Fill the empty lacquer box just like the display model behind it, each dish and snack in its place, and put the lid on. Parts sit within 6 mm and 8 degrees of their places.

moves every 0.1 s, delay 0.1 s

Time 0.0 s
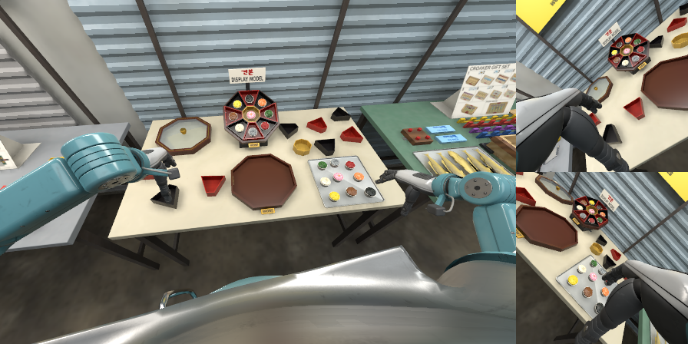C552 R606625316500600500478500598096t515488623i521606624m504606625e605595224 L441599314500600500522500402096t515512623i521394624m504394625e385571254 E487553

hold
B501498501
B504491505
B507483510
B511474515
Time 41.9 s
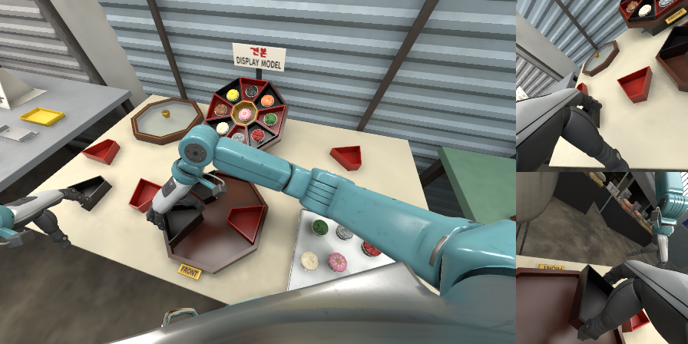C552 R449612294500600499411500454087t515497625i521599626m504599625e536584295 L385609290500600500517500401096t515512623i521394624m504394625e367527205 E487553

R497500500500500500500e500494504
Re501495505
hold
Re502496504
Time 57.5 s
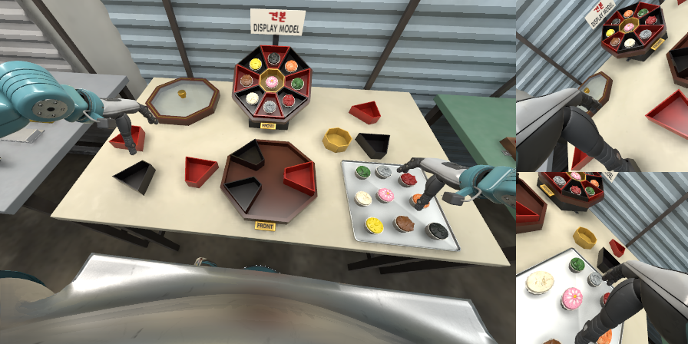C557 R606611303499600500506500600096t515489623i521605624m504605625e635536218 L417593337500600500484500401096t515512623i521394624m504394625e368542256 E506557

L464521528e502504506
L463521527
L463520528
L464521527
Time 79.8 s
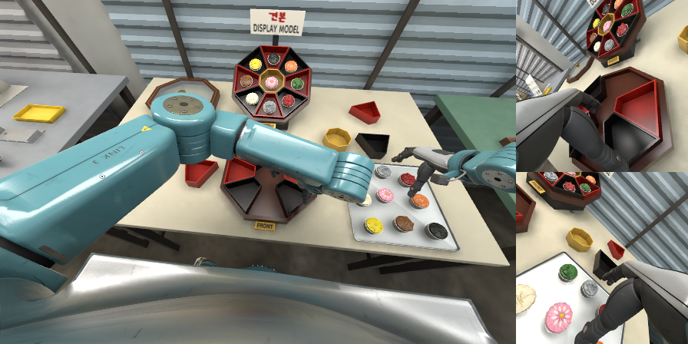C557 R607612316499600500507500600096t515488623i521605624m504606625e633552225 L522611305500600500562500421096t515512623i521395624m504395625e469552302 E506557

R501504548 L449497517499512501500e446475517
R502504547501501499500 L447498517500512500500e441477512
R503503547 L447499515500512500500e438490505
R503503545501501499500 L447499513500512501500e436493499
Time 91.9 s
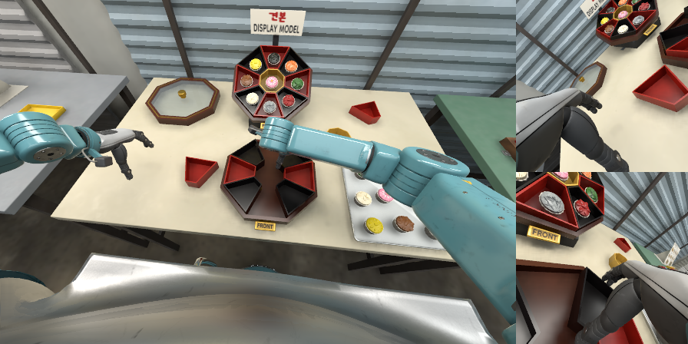C557 R528621338500600505578497563096t516489623i521605624m504605626e574570286 L412606325500600500485500401096t515512623i521395624m504395625e365539245 E506557

R501480500
R505474503e508483507
R513474507500498500500i500499501e515474508
R527485514499495500500t500499500i500501500m500502500e525478502
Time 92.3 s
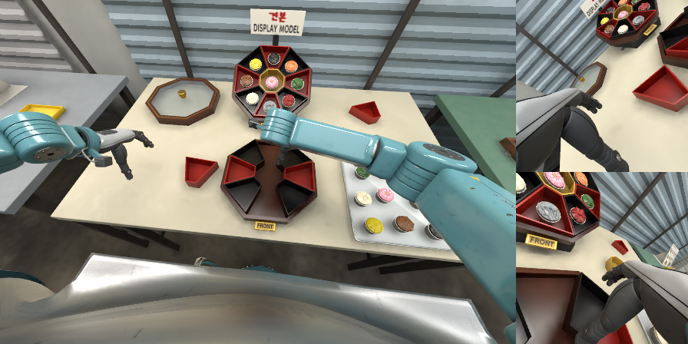C557 R529614338499600505578497563096t516489623i521605624m504605626e575566288 L412606325500600500485500401096t515512623i521395624m504395625e365539245 E506557

R539499520498493500500e531487495
R545506523498493500500
R545507524499493500500
R544506524499492500500
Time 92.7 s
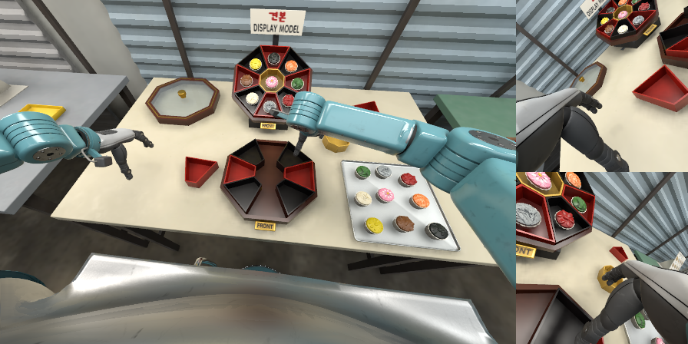C557 R544612346499600503572498569096t515488623i521606624m504606626e587559287 L412606325500600500485500401096t515512623i521395624m504395625e365539245 E506557

R545506523499492499500
R545506523499493499500
R542507522499493500500e516494492
R534505518500494500500e511494495
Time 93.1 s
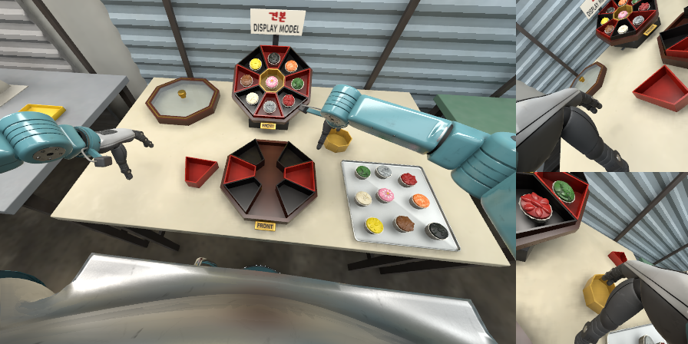C557 R563614356500600501563499577096t515488623i521606624m504606626e597558282 L412606325500600500485500401096t515512623i521395624m504395625e365539245 E506557

R524503513500496500500
R514502507500498500500
R507501504
R503501501
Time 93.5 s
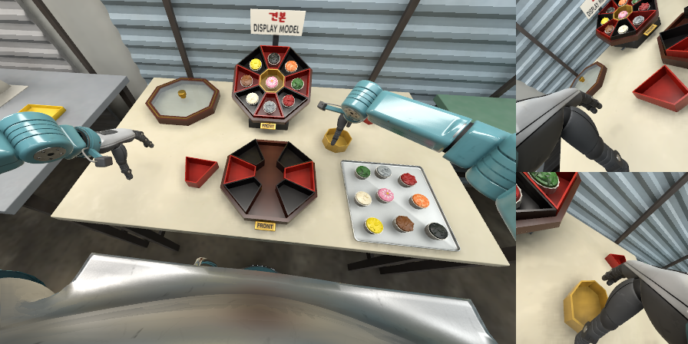C557 R574616362500600500558500581096t515488623i521606624m504606626e600556281 L412606325500600500485500401096t515512623i521395624m504395625e365539245 E506557

R501501500
R500500500500499500500
R500500501
R500500501500500500500
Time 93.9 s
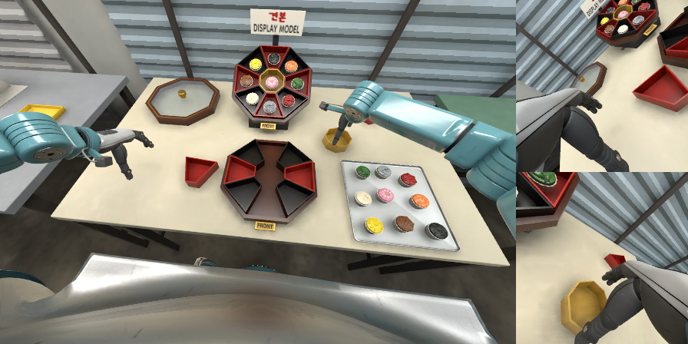C557 R575616362500600500558500582096t515488623i521606624m504606626e601556280 L412606325500600500485500401096t515512623i521395624m504395625e365539245 E506557

R500500500
hold
hold
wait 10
R500507501
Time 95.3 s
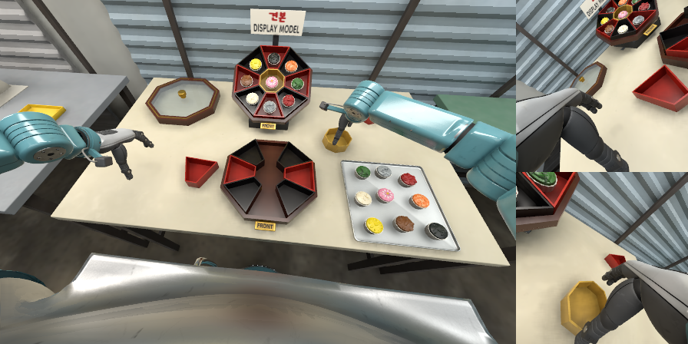C557 R575616362500600500558500582096t515488623i521606624m504606626e601556280 L412606325500600500485500401096t515512623i521395624m504395625e365539245 E506557

R500515501
R500518501
R500517501t500507501i500494501m500497499
R500513500t500513501i500489501m500492499
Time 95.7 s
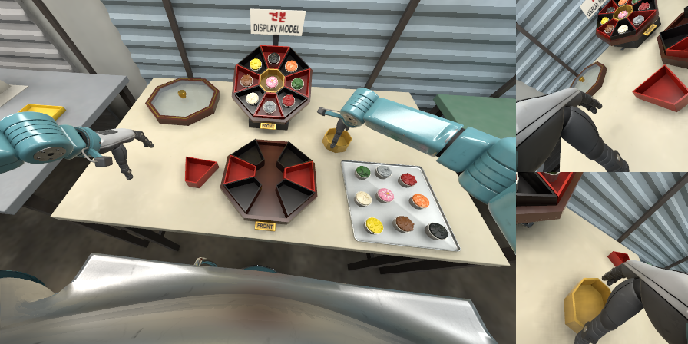C557 R575622363500600500558500582096t515488623i521605624m504606626e599559281 L412606325500600500485500401096t515512623i521395624m504395625e365539245 E506557

R500508500t500514501i500486501m500489500
Rt499500500i500501500m500487500
Rt500508501i500495501m500499500
Rt500521502i499486502m500496501
